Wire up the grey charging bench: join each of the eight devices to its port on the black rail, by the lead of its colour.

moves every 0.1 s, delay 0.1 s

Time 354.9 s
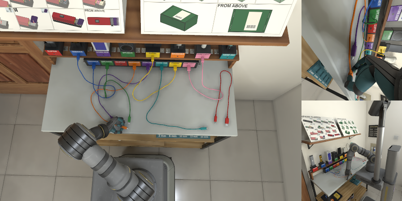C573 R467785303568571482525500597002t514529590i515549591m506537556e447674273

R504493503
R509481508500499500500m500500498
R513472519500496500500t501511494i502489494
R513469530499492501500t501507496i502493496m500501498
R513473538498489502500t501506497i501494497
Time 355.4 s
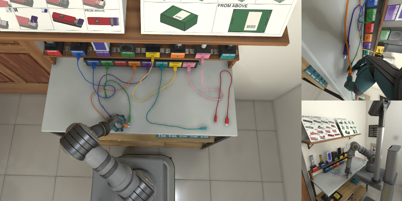C573 R470778308569571484522501598002t514528590i515549591m506537554e453667271

R514478541498488502500t501508496i501492496
R521483539499489502500t501506497i501494497
R530485535499489501500
R538487529499490501500e518489498
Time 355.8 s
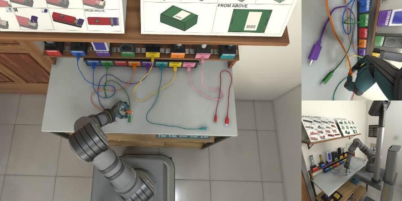C573 R476770323568572492508503600002t515528590i515549591m506538553e461661271

R543488525499490502500
R546490519499491502500t501507497
R548491516499491501500t501508496i501492495
R550492512499491501500t501510495i501490494
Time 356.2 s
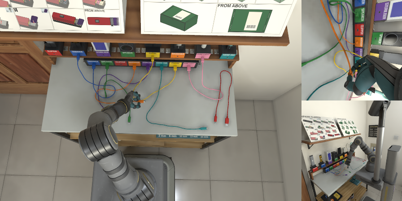C573 R493766332568574500495505600002t515528590i516549591m506538553e469658271

R550493509499491501500t502512494i502489493
R551494505499491501500t501510495i502491495
R551494503499491501500t501512494i502489494
R551494501499491500500t501509495i502491495
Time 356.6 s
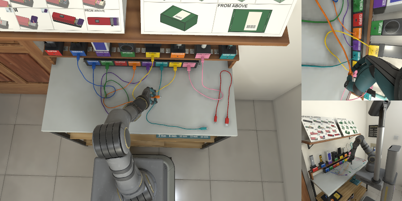C573 R512763336566574506483507598002t515528590i515549591m506538553e479656271

R551494498499491500500t501506497i501494497
R551495496500490500500t501507497
R551495493500490500500t501506497
R550495491500490500500
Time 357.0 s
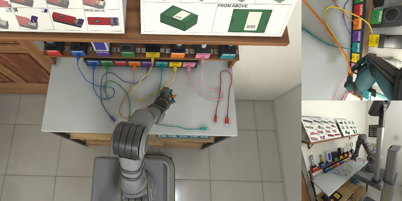C573 R531761335565575513472507596002t515528590i515549591m506538553e493654270

R550494488499489500500
R549491488500486500500
R547489488500484500500
R531486494501480500500t501508496i502493496
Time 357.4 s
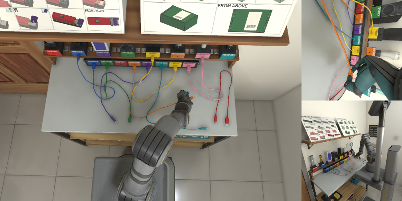C573 R550758332562575523457507590002t515528590i515549591m506538553e507654265

R509483502501477500500t501509495i502491495
R485483510501475500500t501508496i501493496
R470484515501475500500t501506498i500494497
R465487521501475500500
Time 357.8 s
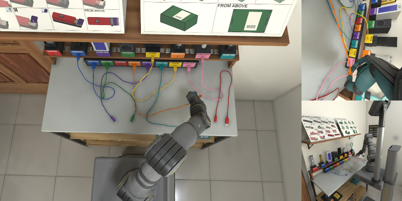C573 R551752333553574541433506574002t515528590i516549591m506538553e509654261

R466489526502475500500
R472492532503475501500
R479495538503475501500
R485499542503475501500
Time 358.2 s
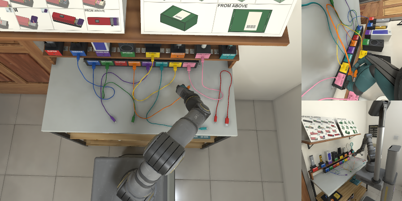C573 R539748344536573558413504548002t515528590i516549591m506538553e511656266

R488504545502475501500
R490508545502475501500
R493510543502477502500t500507496i501493496
R494510537502482501500t500509495i501492495
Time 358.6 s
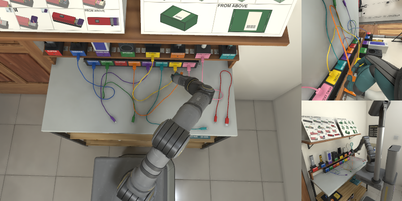C573 R533750361513572568402502517002t515528590i516549591m506538553e517669278

R496509530502488501500t501510495i502491495
R497505519502494500500t501512494i502489493
R499502509501498500500t502513493i503488492
Rt501510495i499490494
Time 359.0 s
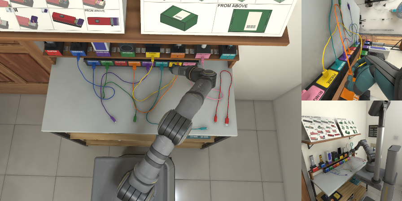C573 R531753372502571571400501503002t514529590i519548591m506538553e519678284

Rt501505498i497494497
Ri501494497
Rt501506497
hold
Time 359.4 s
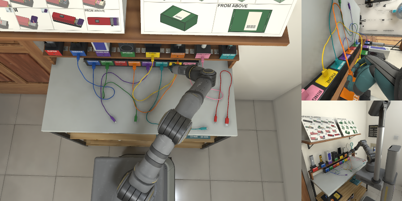C573 R531753372502571571400501503002t514528590i515549591m506538553e519678284

hold
hold
hold
hold
hold
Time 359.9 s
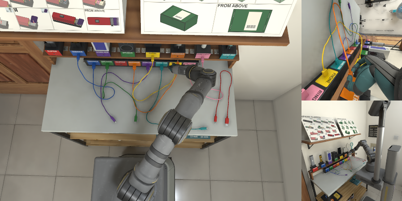C573 R531753372502571571400501503002t514528590i515549591m506538553e519678284

R501499504497498501500
R501500507494497502500
R501500509492497502500
R500500509493497501500
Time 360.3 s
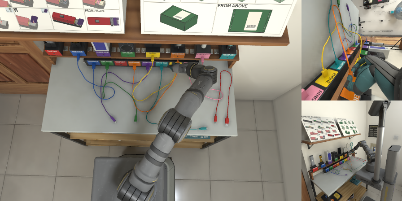C573 R531753374499575566400499500002t514528590i515549591m506538553e519682287

R500500508495498501500
R500500506
R500499504
hold
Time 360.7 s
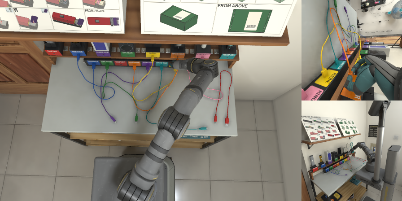C573 R531753376497578563400498498002t514528590i515549591m506538553e519686289

hold
hold
hold
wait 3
R501500500503500500500
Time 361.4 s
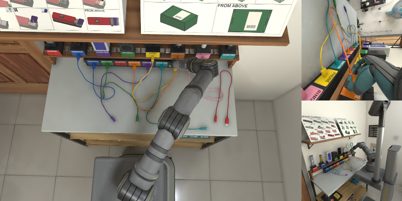C573 R531753376497578563400498498002t514528590i515549591m506538553e519687289

R501500501505500500500
hold
hold
hold
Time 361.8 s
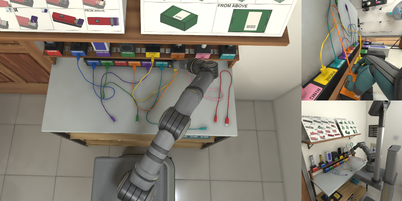C573 R531753377497575566400498498002t514528590i515549591m506538553e519686289

R500500502
R500500503
R500500503
R500499503
R500499503
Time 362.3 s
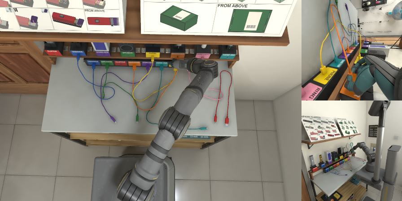C573 R531753377497575566400498498002t515528590i515549591m506538553e519687289

R500500503
Rt501507497i502493496
Rt501509496i502491495
R500500501t501510495i502490494
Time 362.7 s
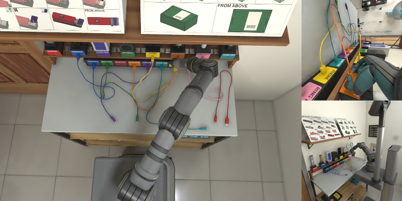C573 R531753378497575566400498498002t515528590i516549591m506538553e519688289

Rt501512494i502489493
Rt501513493i502487492
Rt501514493
hold
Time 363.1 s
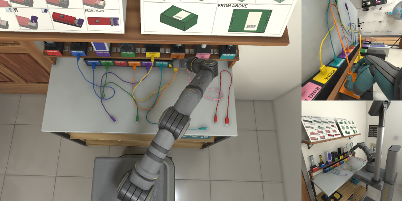C573 R531753378497575566400498498002t515528590i515549591m506538553e519688289

hold
hold
hold
Rt501516491i503485490
Rt501513493i503488492
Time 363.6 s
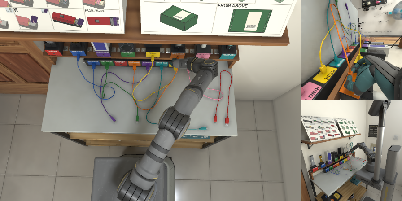C573 R531753378497575566400498498002t515528590i515549591m506538553e519688289

Rt501510495i502490494
R500500501500500499500
R501500502500496493500
R501500504500492488500
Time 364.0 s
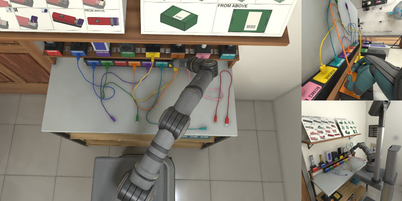C573 R532753378498575566400501497002t515528590i516549591m506538553e519688290

R501500504500493490500t501512493i502488492
R500500504500498497500t501515492i502486491
R499500504500508512500t501517490i503484489
R498500503500516523500t501519488i504482487
